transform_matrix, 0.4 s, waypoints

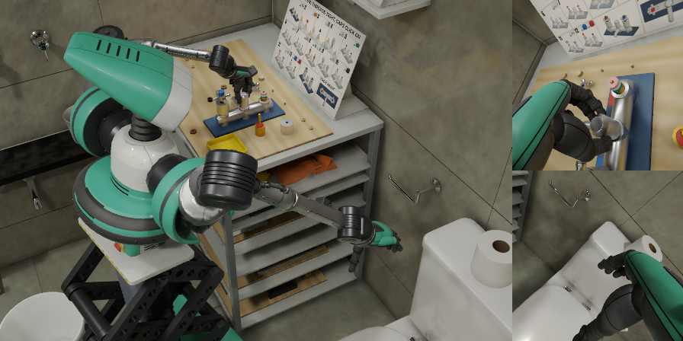R 362 -468 932, 0 0 -100, 100 0 0, 96, tips 15 -12 123, 21 106 124, 4 106 125, -13 107 122, -28 104 102. L 546 256 936, -1 1 -100, -91 -40 0, 25, tips 15 -24 125, 24 -66 125, 6 -63 125, -10 -40 64, -21 -39 58. Base. Camera -407 -1040 2045, 45 59 -67, 77 -63 -4
right matrix: 0.002 1.000 -0.001 0.362 1.000 -0.002 0.005 -0.468 0.005 -0.001 -1.000 0.932; gripper: 0.096; thumb: 0.015 -0.012 0.123; index: 0.021 0.106 0.124; middle: 0.004 0.106 0.125; ring: -0.013 0.107 0.122; little: -0.028 0.104 0.102
left matrix: 0.404 -0.915 -0.008 0.546 -0.915 -0.404 0.008 0.256 -0.011 0.004 -1.000 0.936; gripper: 0.025; thumb: 0.015 -0.024 0.125; index: 0.024 -0.066 0.125; middle: 0.006 -0.063 0.125; ring: -0.010 -0.040 0.064; little: -0.021 -0.039 0.058
base: 0.000 0.000 0.000

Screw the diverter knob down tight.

right matrix: 0.002 1.000 -0.001 0.362 1.000 -0.002 0.004 -0.468 0.004 -0.001 -1.000 0.933
left matrix: -0.381 -0.925 -0.001 0.546 -0.925 0.381 0.001 0.254 0.000 0.001 -1.000 0.935; gripper: 0.010; thumb: 0.016 -0.044 0.119; index: 0.022 -0.055 0.123; middle: 0.006 -0.054 0.121; ring: -0.010 -0.040 0.060; little: -0.020 -0.040 0.055
base: 0.000 0.000 -0.001
